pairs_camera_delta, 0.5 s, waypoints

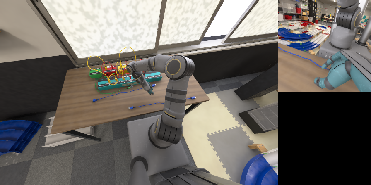R 96 -11 665, 58 37 72, 18 81 -56, 16, tips 13 20 104, 13 59 105, 5 37 63. Base. Camera 625, 0 -53 -85

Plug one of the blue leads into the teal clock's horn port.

position x=-32 y=-50 z=+54 rotation rx=+8.1 ry=+0.3 rz=-26.4 grip=+1 thumb thumb_x=+1 thumb_y=-1 thumb_z=+0 index index_x=+0 index_y=+0 index_z=+0 middle middle_x=+0 middle_y=+0 middle_z=+0 | base forward=+0 left=+0 turn_left=+0.0
